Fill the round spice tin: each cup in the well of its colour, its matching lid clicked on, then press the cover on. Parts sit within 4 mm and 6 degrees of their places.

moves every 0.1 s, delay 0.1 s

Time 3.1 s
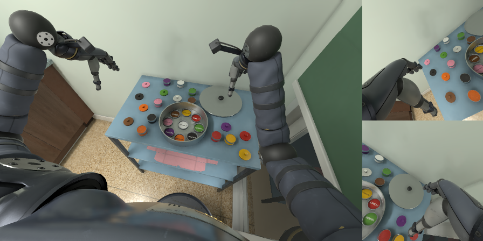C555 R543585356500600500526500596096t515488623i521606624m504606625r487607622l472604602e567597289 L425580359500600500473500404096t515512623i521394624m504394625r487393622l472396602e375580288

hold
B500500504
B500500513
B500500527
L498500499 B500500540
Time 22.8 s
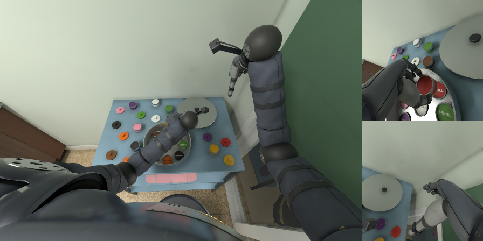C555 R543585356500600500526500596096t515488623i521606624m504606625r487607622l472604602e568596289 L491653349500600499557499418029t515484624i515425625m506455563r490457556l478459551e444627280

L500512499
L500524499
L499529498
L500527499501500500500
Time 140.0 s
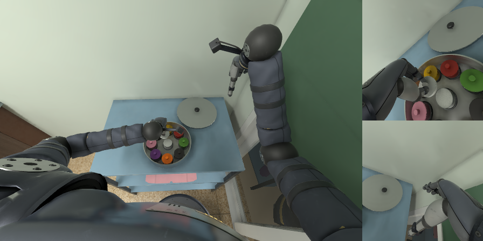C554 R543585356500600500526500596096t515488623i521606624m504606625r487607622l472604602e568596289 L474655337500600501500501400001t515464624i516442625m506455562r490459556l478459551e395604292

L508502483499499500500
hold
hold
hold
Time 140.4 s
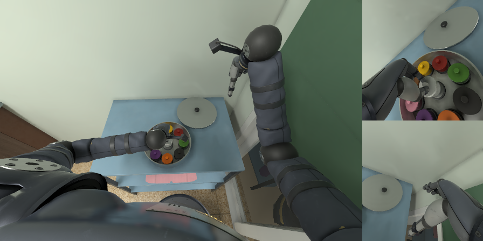C555 R543585356500600500526500596096t515488623i521606624m504606625r487607622l472604602e568596289 L477656333500600500501500400001t516464624i516442625m506455562r490457556l478459551e397606291

L500508499500501500500
L500515497
L500518497
L500516500
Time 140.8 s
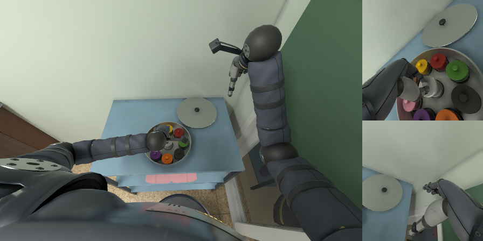C555 R543585356500600500526500596096t515488623i521606624m504606625r487607622l472604602e568596289 L476661332500600500500500400001t516464624i516442625m506455562r490457556l478459551e397607290

L500514500
L500512500t503478491i504522491
L500512500t501492498i501508498
L500515499t500501500i500499500
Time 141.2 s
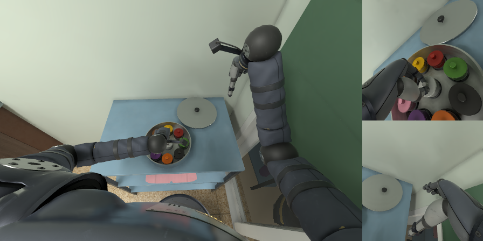C554 R543585357500600500526500596096t515488623i521606624m504606625r487607622l472604602e568596290 L477665333500600501500501400001t516464624i516442625m506455562r490457556l478459551e398608289

L499515499t500502500i499498500
L499515499t501503500i500496500
Lt501505500i500495500
Lt500511501i499489501m500501505r500502504l500500503
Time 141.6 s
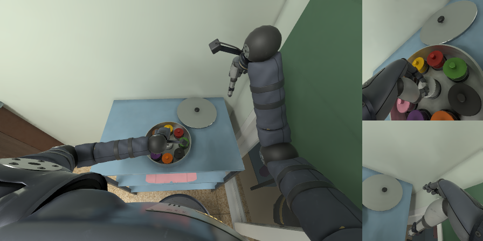C554 R543585357500600500526500596096t515488623i521606624m504606625r487607622l472604602e568596290 L477665334501600501500501400003t515465623i516441624m506455562r490457556l478459551e398608289

L499514499499500501500t500512502i499487502m500501504l500501503
Lt500514502i499486502m500501508r500502507l501502506
L499505499t501515503i499484502m500500505l500501503
L499494499t501517504i499483503r500500504l500500503
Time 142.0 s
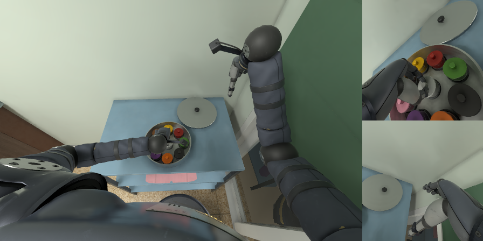C554 R543585357500600500526500596096t515488623i521606624m504606625r487607622l472604602e568596290 L477665333501600501500501400008t515469622i516436624m506456570r490459562l478460556e398608289

L502484504i498486502m500500505r500500504l500501503e501496509
L507476511t500494500i500504500m500500503r500500503l501501503
L515478521500502500500t501478495i502520496m500501500r500500499l501500500
L524486532500505500500t499499499i500503500m500500501r500500501l501500501
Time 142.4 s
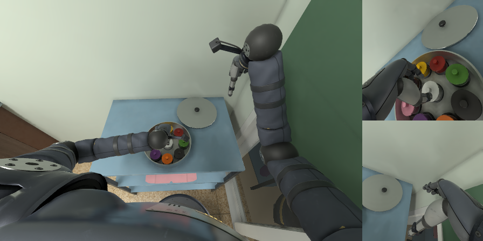C554 R543585356500600500526500596096t515488623i521606624m504606625r487607622l472604602e568596290 L480657337500600500499500400014t516473624i515431625m506457573r490459565l479461559e400607293

L530494540500507500500t499508500i499495500
L532499543500507500500i499489501e530498525
L532501544500507500500
L531503543500508500500
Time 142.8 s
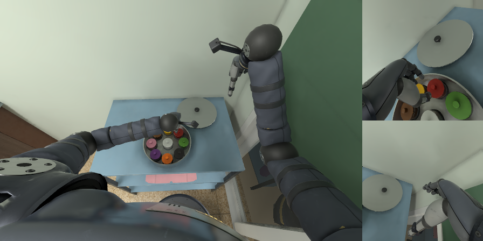C555 R543585356500600500526500596096t515488623i521606624m504606625r487607622l472604602e568596289 L493656355500600499489499401024t515480624i515426625m506457574r490460566l479461560e413607303

L531505541501508500500
L531505542501507500500
L531506542500507499500
L531506543500507499500e538489519
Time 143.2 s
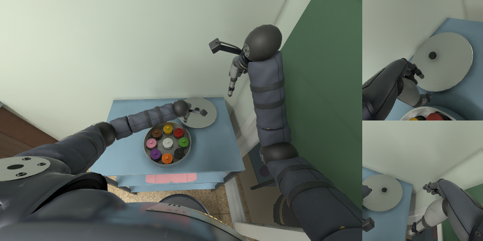C554 R543585356500600500526500596096t515488623i521606624m504606625r487607622l472604602e568596289 L506658373500600499478499402025t515481624i515425625m506456574r490460566l479461560e428605312

L531507542501507500500e541486518
L530508541501507500500
L525510534501506500500
L519512525501505500500
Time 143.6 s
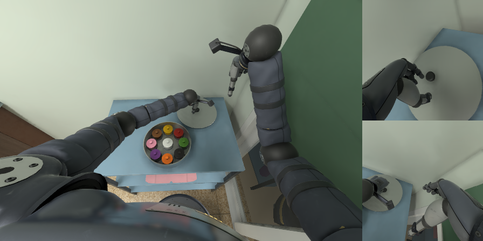C555 R543585356500600500526500596096t515488623i521606624m504606625r487607622l472604602e568596289 L518661390500600499469499405025t515481624i515425625m506456574r490460566l479461560e447599319

L510509514
L503504505501501499500
L499501501
hold
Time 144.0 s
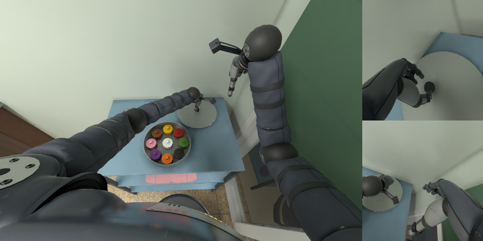C555 R543585356500600500526500596096t515488623i521606624m504606625r487607622l472604602e568596289 L521664394500600500466500406025t515481624i515425625m506456574r490460566l479461560e453597319

L500500500500500500500
hold
L501502500
L500509500
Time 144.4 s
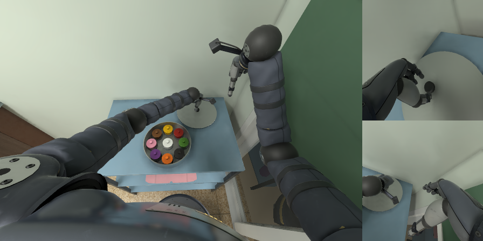C555 R543585356500600500526500596096t515488623i521606624m504606625r487607622l472604602e567596289 L521664394500600500466500406025t515481624i515425625m506456574r490460566l479461560e453597319

L499515500t500494500i500504500
L499517500
L500515500
L500510500t500495500i500504500
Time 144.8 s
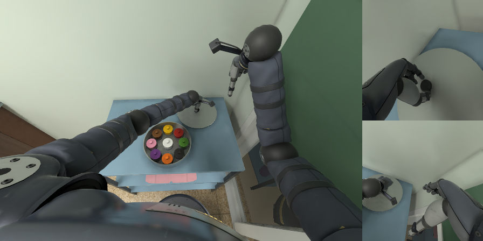C555 R543585356500600500526500596096t515488623i521606624m504606625r487607622l472604602e568596289 L521670394500600500466500406019t515476625i515429625m506457574r490460566l479461560e456598318

L500506500t500501500
Lt500501500i500504501
Li500504501
Li500505500
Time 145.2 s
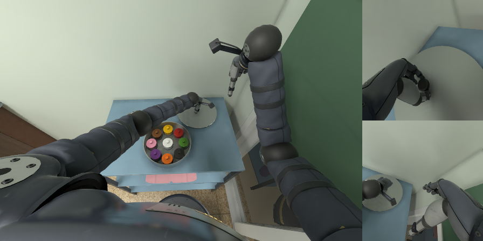C554 R543585356500600500526500596096t515488623i521606624m504606625r487607622l472604602e568596289 L521671394500600500466500406017t515477625i515432626m506457574r490460566l479461560e457598318

Li500507500
Lt500496499i500506498
Lt501486497i502515496m500500498r500500498l500500498
Lt502477494i504522492m500500497r500500497l500500497
